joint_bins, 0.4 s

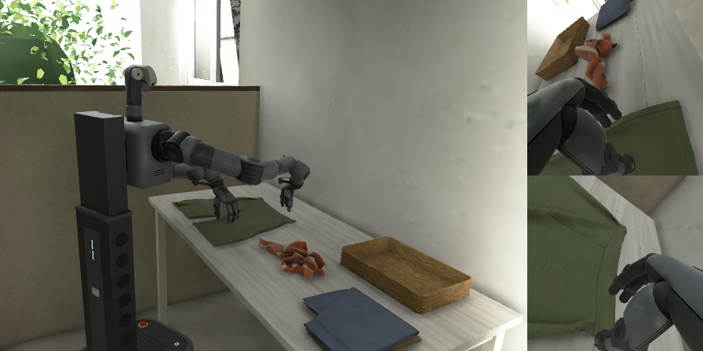R joints 26 75 -30 88 104 -57 -46, 572 -411 889, -1 -1 -100, 64 77 -1, 50, tips 17 13 124, 27 80 125, 6 80 125, -16 81 121. L joints 51 -2 -79 102 39 -66 18, 256 -299 892, 0 0 -100, 1 100 0, 49, tips 17 -14 124, 27 -80 125, 6 -80 125, -16 -80 121. Torso joints 666. Base. Camera -1033 -1388 1548, 79 55 -27, 58 -81 4

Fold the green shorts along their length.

144 110 125 92 130 111 100 133 128 128 128 128 128 128 128 128 128 128 128 128 173 107 103 105 156 163 142 132 128 128 128 128 128 128 128 128 128 128 128 128 128 128 128 128
